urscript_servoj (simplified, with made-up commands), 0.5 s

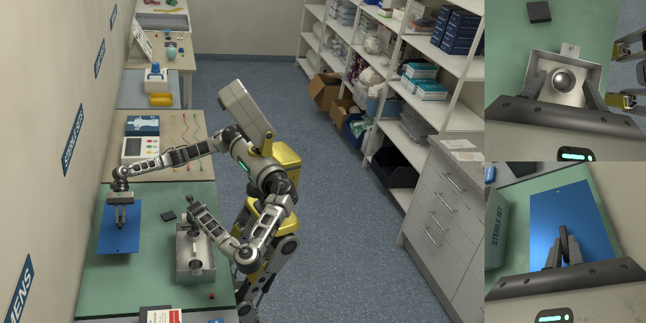R joints 53 31 -41 64 -88 70 -60, 595 -143 102, 23 73 -65, 95 -31 0, 14. L joints 64 36 -79 117 -94 67 -32, 324 -2 97, -16 -51 -85, -95 30 -1, 70. Torso joints 407. Base. Camera 858 1314 1348, -41 -73 -54, -89 44 8
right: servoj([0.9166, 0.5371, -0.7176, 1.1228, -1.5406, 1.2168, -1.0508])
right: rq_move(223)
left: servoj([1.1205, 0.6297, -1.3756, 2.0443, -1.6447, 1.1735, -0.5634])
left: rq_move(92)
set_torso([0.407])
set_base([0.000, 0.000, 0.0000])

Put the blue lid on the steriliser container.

right: servoj([0.9854, 0.5679, -0.7106, 1.1908, -1.5268, 1.2741, -0.9554])
right: rq_move(255)
left: servoj([1.1846, 0.6269, -1.3235, 2.0768, -1.5742, 1.2320, -0.5160])
set_base([0.000, 0.000, -0.0001])
